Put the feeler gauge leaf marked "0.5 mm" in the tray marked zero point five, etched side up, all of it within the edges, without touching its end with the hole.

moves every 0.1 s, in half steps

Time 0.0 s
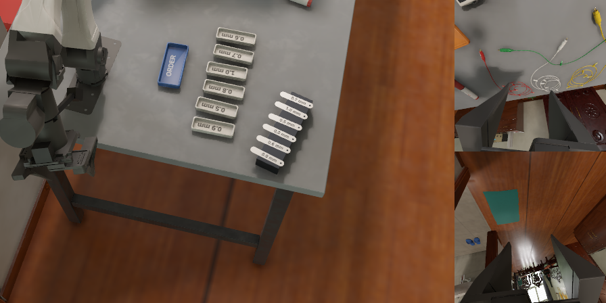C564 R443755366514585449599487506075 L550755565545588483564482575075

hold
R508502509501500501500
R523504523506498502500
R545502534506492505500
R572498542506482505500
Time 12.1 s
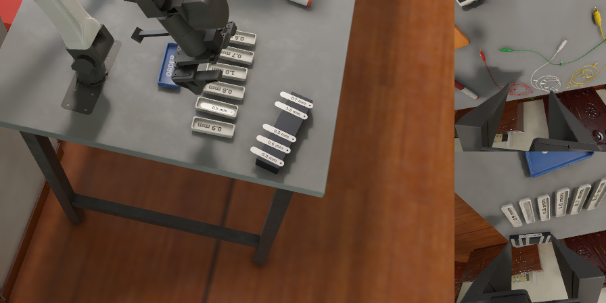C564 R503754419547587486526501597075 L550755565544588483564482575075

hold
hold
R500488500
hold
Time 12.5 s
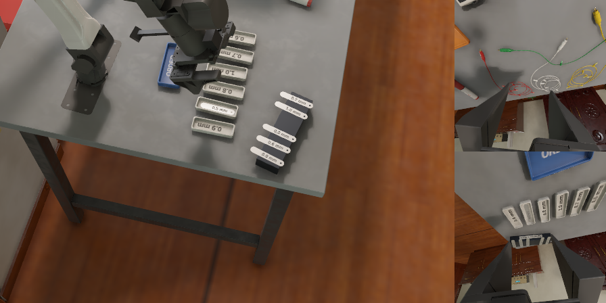C564 R502754419546588487526501597075 L550755565544588483564482575075

hold
hold
hold
hold
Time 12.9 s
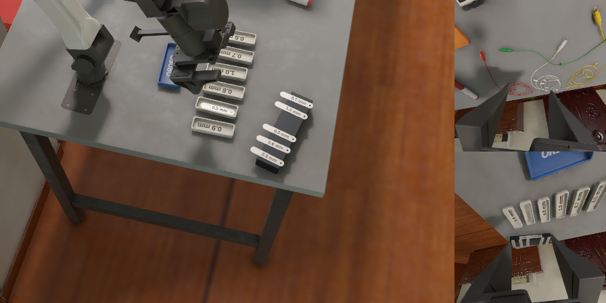C564 R502754419546588487526501597075 L550755565544588483564482575075

hold
hold
hold
hold
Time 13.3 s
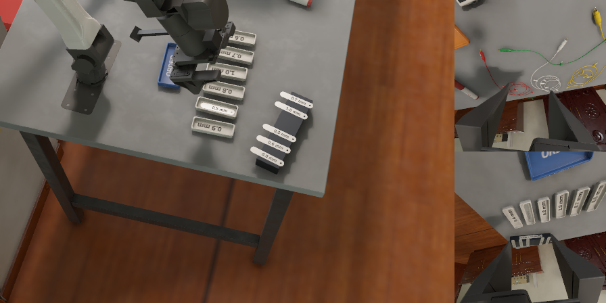C564 R502754419546588487526501597075 L550755565544588483564482575075

done
